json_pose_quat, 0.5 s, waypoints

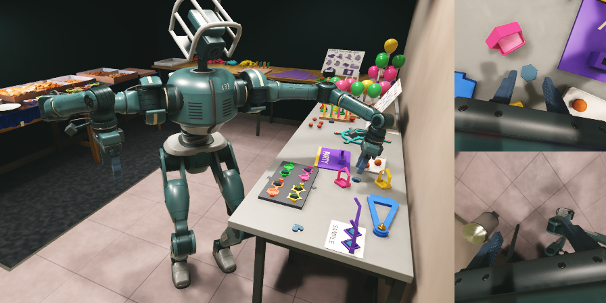R 356 -386 920, 0 0 -100, -97 -25 0, 100. L 396 533 769, -13 -17 -98, -78 62 0, 45. Base. Camera 1225 -365 1349, -84 33 -42, 36 93 1
{"right": {"position": [0.356, -0.386, 0.920], "rotation": [0.000, -0.789, 0.614, -0.002], "gripper": 0.100}, "left": {"position": [0.396, 0.533, 0.769], "rotation": [0.098, 0.432, -0.895, 0.046], "gripper": 0.045}, "base": [0.000, 0.000, 0.000]}

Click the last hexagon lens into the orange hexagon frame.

{"right": {"rotation": [0.001, -0.789, 0.614, -0.002]}, "left": {"position": [0.396, 0.533, 0.726]}}
